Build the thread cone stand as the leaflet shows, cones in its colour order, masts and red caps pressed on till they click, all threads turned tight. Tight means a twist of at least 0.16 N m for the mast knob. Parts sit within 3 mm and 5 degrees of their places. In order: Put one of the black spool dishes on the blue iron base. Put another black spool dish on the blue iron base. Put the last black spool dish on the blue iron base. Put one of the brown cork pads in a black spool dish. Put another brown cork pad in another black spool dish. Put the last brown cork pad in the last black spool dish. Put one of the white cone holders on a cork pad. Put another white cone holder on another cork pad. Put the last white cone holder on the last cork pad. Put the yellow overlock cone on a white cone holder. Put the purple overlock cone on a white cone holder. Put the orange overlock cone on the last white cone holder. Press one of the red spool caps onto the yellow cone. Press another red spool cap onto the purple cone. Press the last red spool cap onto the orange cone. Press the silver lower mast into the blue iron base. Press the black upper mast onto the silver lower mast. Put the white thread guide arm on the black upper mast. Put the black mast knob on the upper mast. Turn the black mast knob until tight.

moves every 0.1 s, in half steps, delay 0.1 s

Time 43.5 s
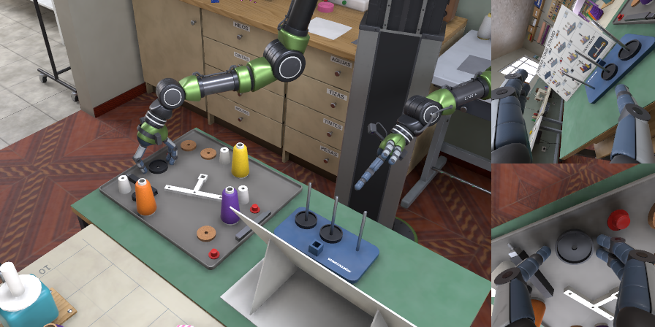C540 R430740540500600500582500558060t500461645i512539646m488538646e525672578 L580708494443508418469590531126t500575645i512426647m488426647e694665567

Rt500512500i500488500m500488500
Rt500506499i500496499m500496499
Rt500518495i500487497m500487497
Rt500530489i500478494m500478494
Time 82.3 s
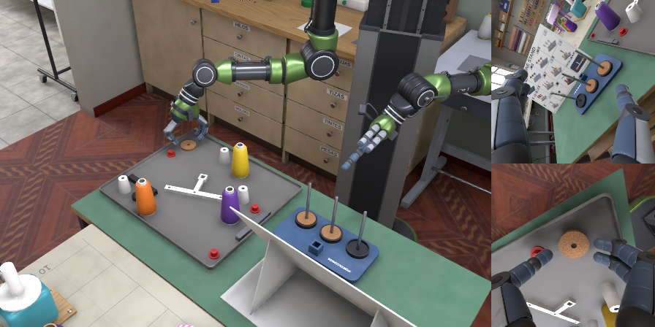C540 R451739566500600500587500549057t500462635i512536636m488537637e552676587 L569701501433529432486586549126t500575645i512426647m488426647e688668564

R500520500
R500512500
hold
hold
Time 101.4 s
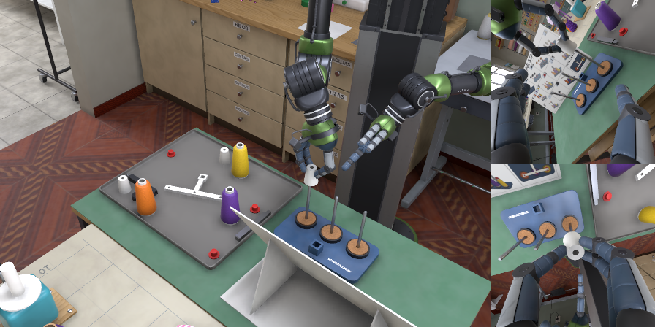C540 R539697481493599509435489575017t500483644i512517646m488517646e546674568 L569701501433529432486586549126t500575645i512426647m488426647e688668564

R500554502
R500570504
R500582502
R500590502
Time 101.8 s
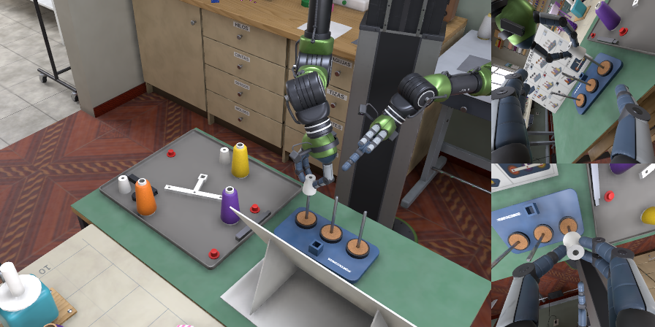C540 R539709481492599510435488575017t500483644i512517646m488517646e546674570 L569701501433528432486586549126t500575645i512426647m488426647e688668564

R500592502
R500588502
R500582504
R500562502
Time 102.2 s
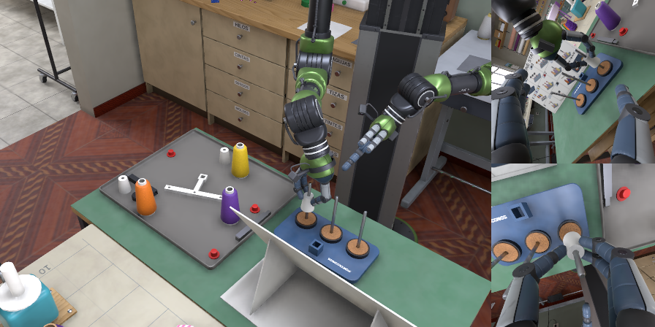C540 R539722481492599510435487575017t500483644i512517646m488517646e547675573 L569701501433529432486586549126t500575645i512426647m488426647e688668564

R500542502
R500520502
hold
hold
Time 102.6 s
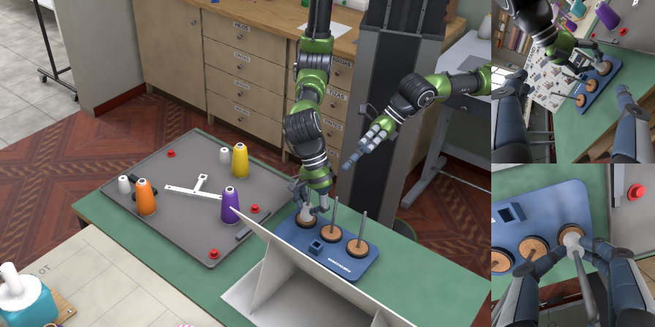C540 R539727481492599509435488575017t500483644i512517646m488517646e547675574 L569701501433529432486586549126t500575645i512426647m488426647e688668564

Rt500513495i500488496
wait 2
R500498502500498500500t500507498i500494498m500493498
R500498502500494500500t500501500i500500501m500499500
R502496502t500499500i500502500m500502500
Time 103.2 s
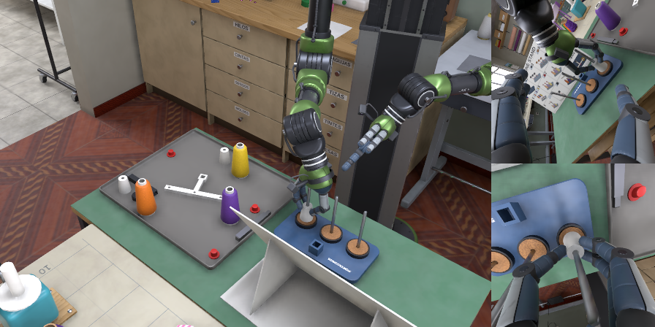C540 R539727481492599509434488574018t500482645i512517646m488518647e547675574 L569701501433529432486586549126t500575645i512426647m488426647e688668564

R500494502t500498500i500503500m500503500
R500480502t500497499i500504499m500504499
R500462502t500492500i500508500m500508500
R500432502t500491500i500508500m500508500
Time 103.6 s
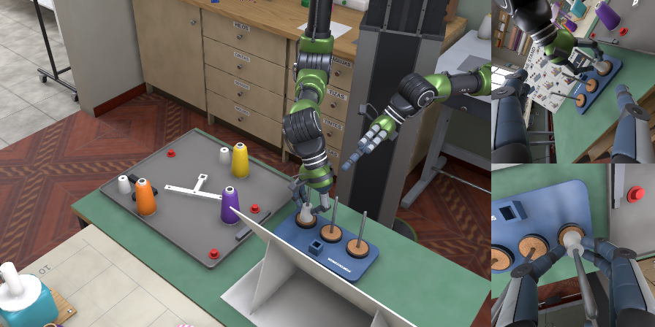C540 R539723481492599509433488573030t500477645i512524646m488524646e547675574 L569701501433529432486586549126t500575645i512426647m488426647e688668564

R500406502
R500388502
R497384506500502500500m500501500
R482402522500508500500
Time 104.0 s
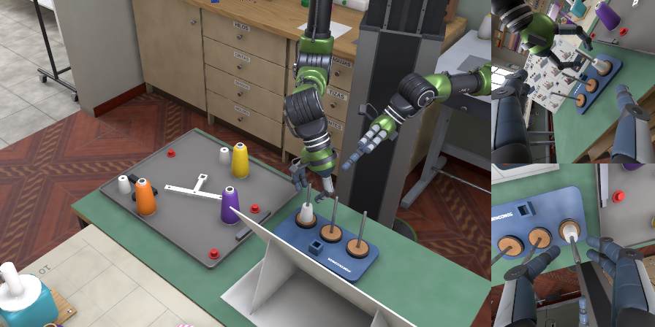C540 R538706482492599509433488574039t500472645i512528646m488528647e546675571 L569701501433529432486586549126t500575645i512426647m488426647e688668564

R461426547500516500500
R432460580498528498500
R409488607498538498500
R395506622496546498500
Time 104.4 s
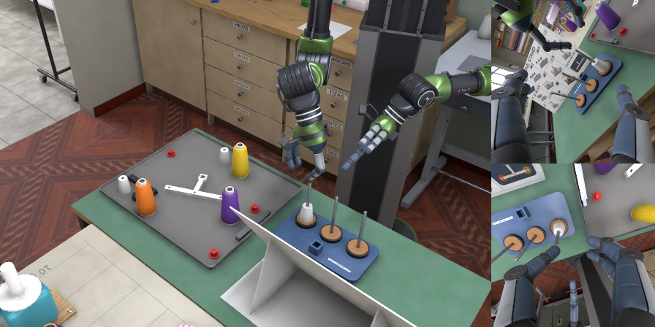C540 R527700494494599508446490583039t500472645i512528646m488528647e546675578 L569701501432529432486586549126t500575645i512426647m488426647e688668564

R389512627496548498500
R388516629496548500500
R388516629498548500500
R388518629498548500500
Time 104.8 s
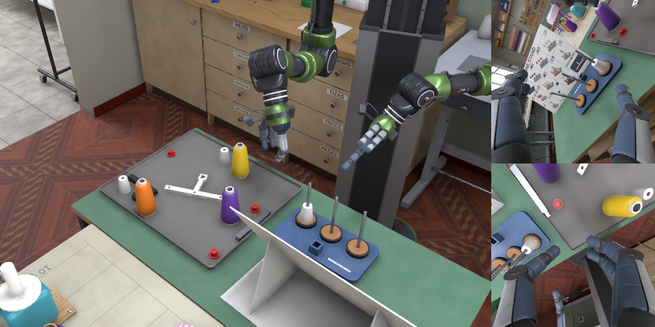C540 R512702513497600507467493594039t500472645i512528646m488528647e553676592 L569701501432528432486586549126t500575645i512426647m488426647e688668564

R388516629498550500500
R388516629496548500500
R390518629496548500500
R399532618498544500500
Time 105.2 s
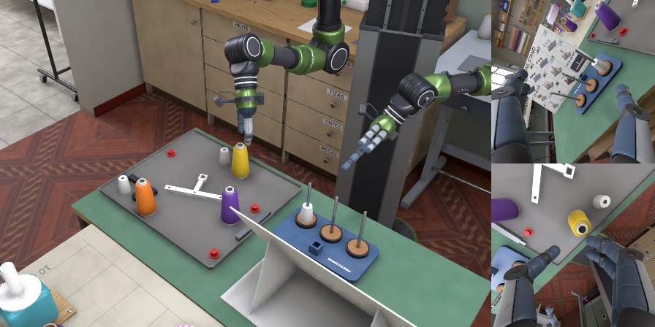C540 R491705536501600504497496600039t500472645i512528646m488528647e560675594 L569701501432528432486586549126t500575645i512426647m488426647e688668564

R413552602498538502500
R440584571500526502500
R464608542
R486604520
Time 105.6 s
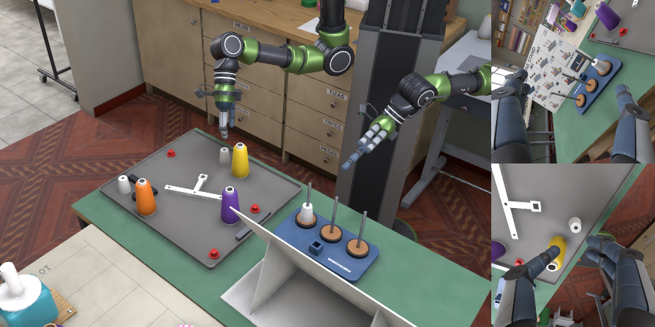C540 R482718547501600503512497599039t500472645i512528646m488528647e563675592 L569701501433529432486586549126t500575645i512426647m488426647e688668564

R495582507
R500548502
hold
hold
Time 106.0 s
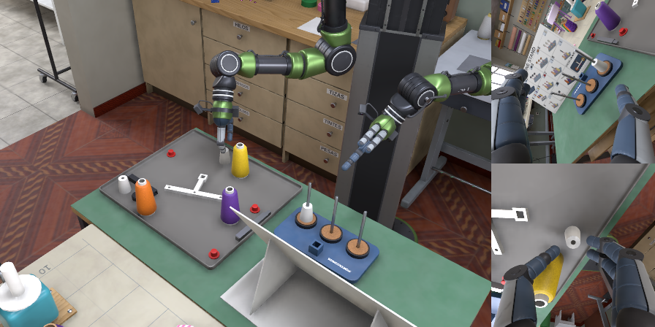C540 R481726548501600504512496599039t500472645i512528646m488528647e564675592 L569701501433529432486586549126t500575645i512426647m488426647e688668564

hold
hold
R498506500
R498512500500502500500
R498524500
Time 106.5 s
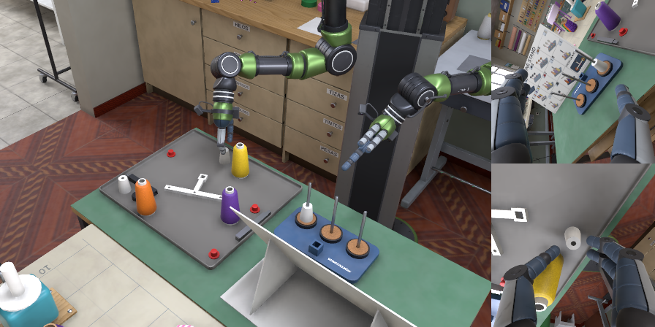C540 R481727548501600504512496599039t500472645i512528646m488528647e564675592 L569701501433528432486586549126t500575645i512426647m488426647e688668564

R498530500
R498530500
R500524500
hold
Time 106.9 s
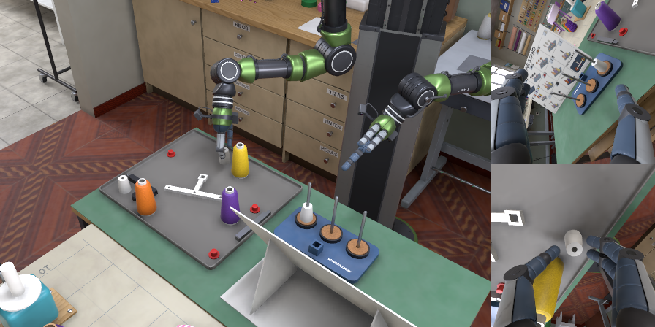C540 R481732548501600504513496599039t500472645i512528646m488528647e564675592 L569701501433529432486586549126t500575645i512426647m488426647e688668564

hold
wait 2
R500500502500498500500t500507500i500492500m500492500
R500500502500494500500t500511500i500488500m500488500
Rt500511500i500488500m500488500
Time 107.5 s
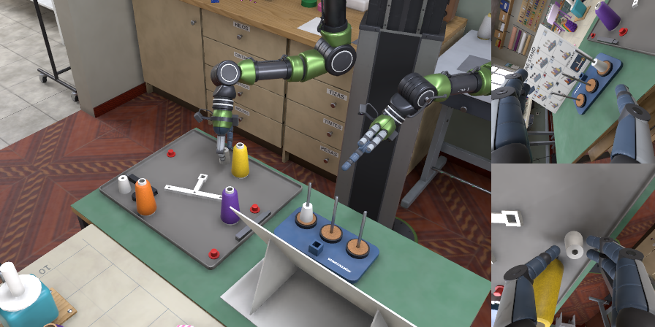C540 R481733548501600504511496599028t500477645i512522647m488522647e564675592 L569701501433528432486586549126t500575645i512426647m488426647e688668564

Rt500502501i500499500m500499500
Rt500504499i500497499m500496499
Rt500510496i500493497m500492497
Rt500515494i500488496m500487496
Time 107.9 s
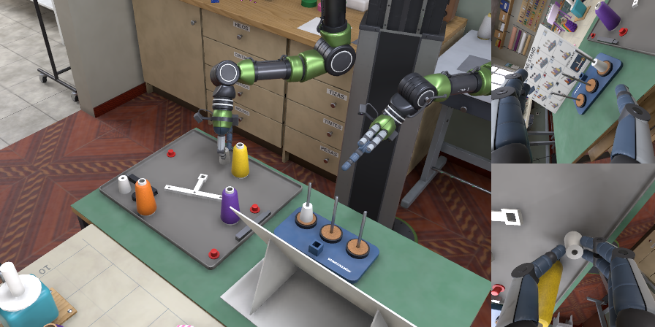C540 R481733548501600504510496599019t500482645i512517646m488518647e564675592 L569701501433528432486586549126t500575645i512426647m488426647e688668564

R500498500
R500486500t500513495i500489497m500487496
R500472500
R502446502
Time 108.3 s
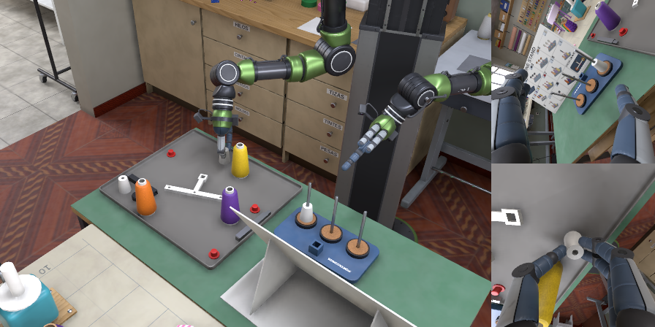C540 R481732548501600504510496599017t500483644i512516646m488517646e564675592 L569701501433529432486586549126t500575645i512426647m488426647e688668564

R502426502i500489496
R502410502
R500404500
R500404500
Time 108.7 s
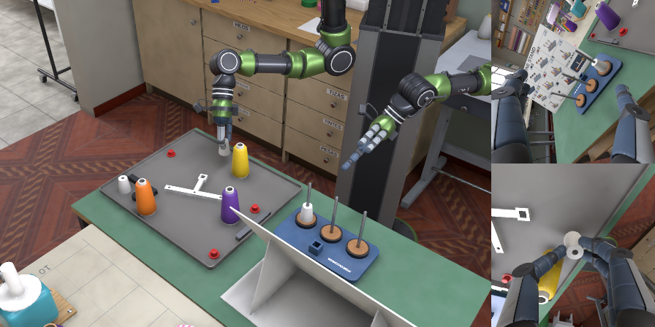C540 R481720548500600504510496599017t500483644i512516646m488517647e563675591 L569701501433528432486586549126t500575645i512426647m488426647e688668564

R502404500
R508408495500498500500
R516414484500492500500
R541432457500480500500
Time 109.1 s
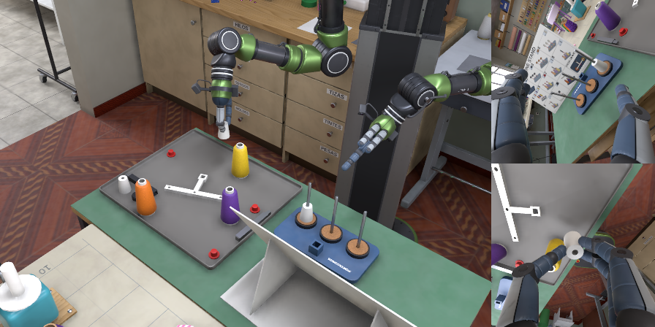C540 R481704547500600504510496599017t500483644i512516646m488517647e559675590 L569701501433528432486586549126t500575645i512426647m488426647e688668564

R568450428500468498500
R594468403500458498500
R608478387500450498500
R615482380500446500500
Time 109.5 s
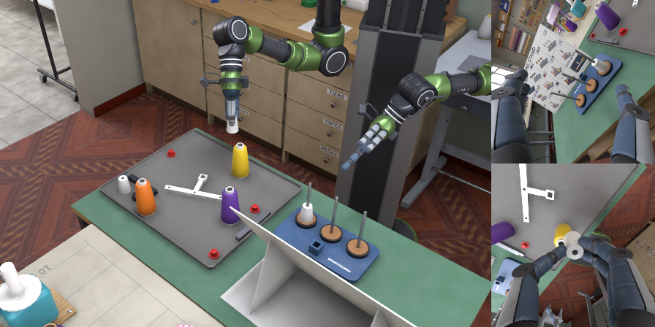C540 R494696533499600504488496599017t500483644i512516646m488517647e557675592 L569701501433528432486586549126t500575645i512426647m488426647e688668564

R619484378500442498500
R619484378498442498500
R619486378498442498500
R619486376498442498500
